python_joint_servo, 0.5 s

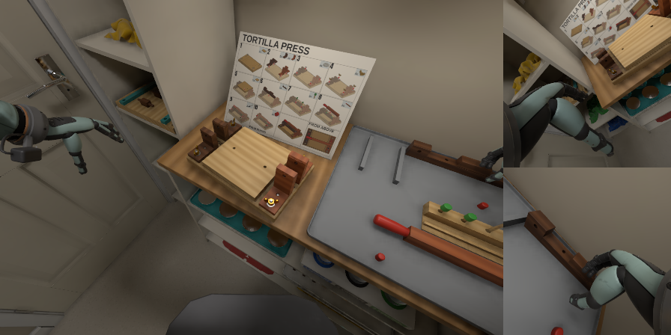R joints 53 103 -71 84 95 -40 48, 466 -628 79, -2 1 -100, 87 -49 -2, 42, tips 13 12 104, 20 67 105, 6 67 105. L joints 53 110 -47 126 105 -49 34, 432 336 179, 1 0 -100, -93 36 -1, 81, tips 13 10 103, 20 -88 105, 5 -90 105. Torso joints 239. Base. Camera 139 -1 507, 61 1 -79, 1 -100 0
right.servo_j([0.925, 1.794, -1.243, 1.473, 1.651, -0.693, 0.844])
right.gripper.move(0.042)
right.move_thumb(0.013, 0.012, 0.104)
right.move_index(0.020, 0.067, 0.105)
right.move_middle(0.006, 0.067, 0.105)
left.servo_j([0.925, 1.915, -0.815, 2.206, 1.826, -0.856, 0.592])
left.gripper.move(0.081)
left.move_thumb(0.013, 0.010, 0.103)
left.move_index(0.020, -0.088, 0.105)
left.move_middle(0.005, -0.090, 0.105)
torso.move(0.239)
base.move(0.000, 0.000, 0.000)

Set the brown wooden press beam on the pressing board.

right.servo_j([0.994, 1.677, -1.201, 1.307, 1.694, -0.803, 0.792])
left.servo_j([0.925, 1.914, -0.816, 2.204, 1.827, -0.857, 0.591])
left.move_thumb(0.013, 0.010, 0.104)
left.move_index(0.019, -0.089, 0.104)
left.move_middle(0.005, -0.089, 0.105)
